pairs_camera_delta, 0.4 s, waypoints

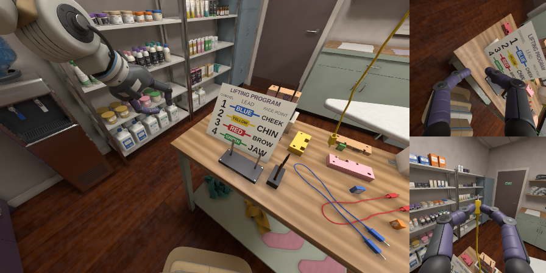R 256 -411 33, -1 -79 61, 100 -2 0, 6, tips 0 -12 146, 0 11 146. L -125 -88 406, 30 22 93, 85 -50 -15, 27, tips 0 22 146, 0 -21 146. Base. Camera 460, 0 -73 -69

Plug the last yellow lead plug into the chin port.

R: position x=-14 y=-1 z=+1 rotation rx=+0.0 ry=-1.8 rz=-1.0 grip=-6 thumb thumb_x=+0 thumb_y=+13 thumb_z=-6 index index_x=+0 index_y=-20 index_z=-10 | L: position x=+6 y=+7 z=+1 rotation rx=-2.5 ry=-0.4 rz=-4.5 grip=+1 thumb thumb_x=+0 thumb_y=+0 thumb_z=+0 index index_x=+0 index_y=+0 index_z=+0 | base forward=+0 left=+0 turn_left=+0.0
